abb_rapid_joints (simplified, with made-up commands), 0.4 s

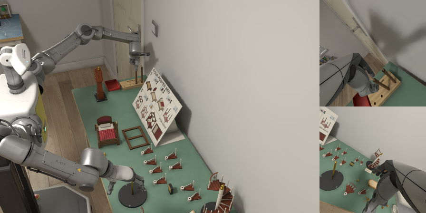R joints 15 141 -47 123 -35 13 159, 439 -474 311, 0 0 -100, 100 0 0, 104, tips 9 -10 133, 25 112 135, 7 113 135, -11 113 131. L joints 90 64 -120 51 -92 66 -87, 701 608 159, -1 0 -100, -9 -100 0, 12, tips 15 -30 134, 16 -71 135, 7 -47 80, -11 -43 71. Torso joints 692. Base. Camera 346 -1270 1376, 21 75 -63, 97 -25 3
T_ROB_R: MoveAbsJ [14.5,140.7,-47.1,123.0,-34.5,13.1,159.3], v10, fine, tool0;
T_ROB_R: g_MoveTo 103.7;
T_ROB_R: Set_thumb [8.8,-10.0,133.1];
T_ROB_R: Set_index [24.9,112.2,134.9];
T_ROB_R: Set_middle [6.5,112.7,135.3];
T_ROB_R: Set_ring [-11.4,113.1,131.3];
T_ROB_L: MoveAbsJ [90.3,64.5,-119.8,50.7,-91.5,66.0,-86.6], v10, fine, tool0;
T_ROB_L: g_MoveTo 12.4;
T_ROB_L: Set_thumb [15.2,-30.4,134.4];
T_ROB_L: Set_index [16.3,-70.7,135.2];
T_ROB_L: Set_middle [6.9,-47.4,80.1];
T_ROB_L: Set_ring [-10.7,-43.4,71.2];
Set_torso [692.1];
Set_base [0.0,0.0,0.0];

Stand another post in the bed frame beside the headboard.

T_ROB_L: MoveAbsJ [89.9,64.4,-119.8,50.7,-91.6,65.6,-86.2], v20, fine, tool0;
T_ROB_L: g_MoveTo 5.9;
T_ROB_L: Set_thumb [16.2,-35.5,134.4];
T_ROB_L: Set_index [16.3,-66.7,135.2];
T_ROB_L: Set_middle [6.8,-47.4,80.2];
T_ROB_L: Set_ring [-10.7,-43.4,71.3];
Set_base [-0.2,0.1,0.0];
